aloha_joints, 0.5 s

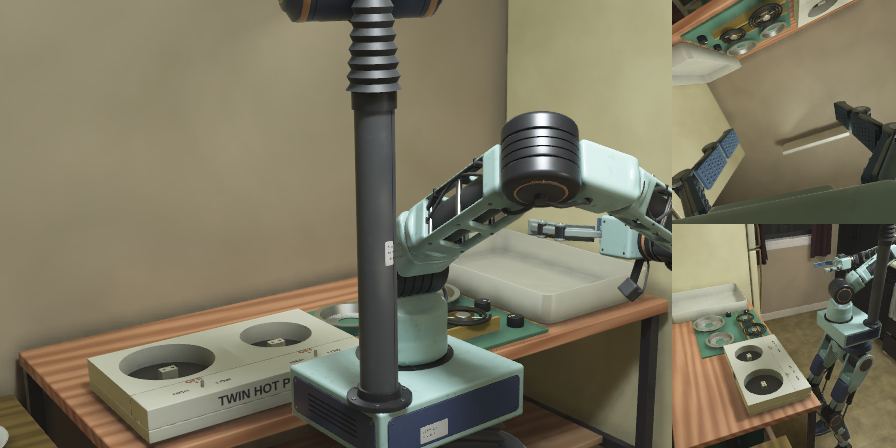R joints 14 -55 -108 117 25 81 68, -18 -301 352, 99 -10 -9, 11 99 12, 138. Torso joints 405. Base. Camera -1039 879 741, 79 -56 -24, -58 -81 -3
[0.237, -0.965, -1.886, 2.050, 0.436, 1.422, 1.194, 1.00, 0.405, 0.000, 0.000, 0.000]

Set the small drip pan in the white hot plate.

[0.098, -0.830, -1.618, 2.094, 0.315, 1.279, 0.901, 1.00, 0.405, 0.000, 0.000, 0.000]
